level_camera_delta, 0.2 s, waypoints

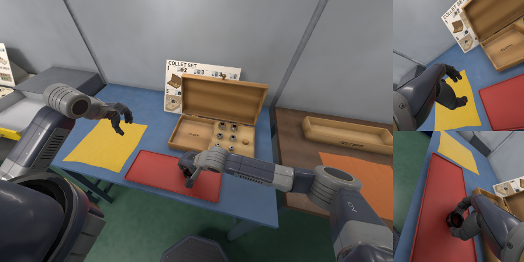R -33 620 303, 0 100 0, -76 0 64, 43, tips 15 17 124, 24 75 125, 6 75 125, -10 41 63, -21 39 57. L -279 432 401, 0 100 0, -9 0 -100, 47, tips 15 -16 124, 24 -78 126, 7 -78 125, -10 -40 66, -21 -39 59. Base. Head 14 49. Camera 646, 0 75 66, 100 0 0

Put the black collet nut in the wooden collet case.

R500476500500500500485t501521496i499489498m499490497r500500497l501500498 L500500500500500500501t500501500m500500500r500500500l500500499 B500500500
